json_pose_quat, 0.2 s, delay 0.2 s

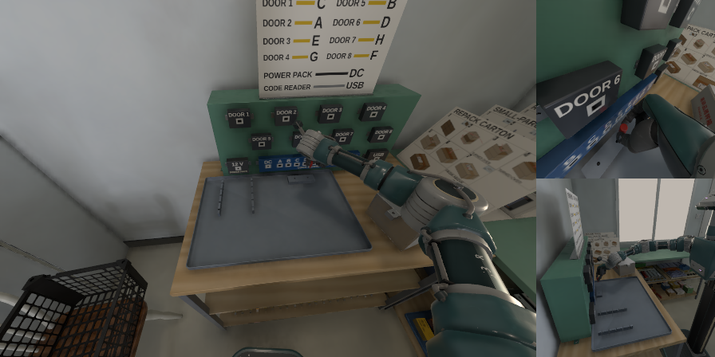R 736 -157 110, 35 20 -92, 50 -87 0, 3, tips 15 34 125, 15 61 126, 6 45 64, -10 42 57, -22 42 52. Base. Camera 138 0 582, 72 3 -69, 4 -100 0
{"arm": {"position": [0.736, -0.157, 0.110], "rotation": [0.052, -0.946, -0.251, -0.198], "gripper": 0.003, "thumb": [0.015, 0.034, 0.125], "index": [0.015, 0.061, 0.126], "middle": [0.006, 0.045, 0.064], "ring": [-0.010, 0.042, 0.057], "little": [-0.022, 0.042, 0.052]}, "base": [0.000, 0.000, 0.000]}

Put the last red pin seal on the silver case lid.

{"arm": {"position": [0.692, -0.195, 0.166], "rotation": [0.056, -0.942, -0.267, -0.197], "gripper": 0.000, "thumb": [0.016, 0.042, 0.122], "index": [0.016, 0.053, 0.123], "ring": [-0.010, 0.043, 0.057], "little": [-0.021, 0.042, 0.052]}}
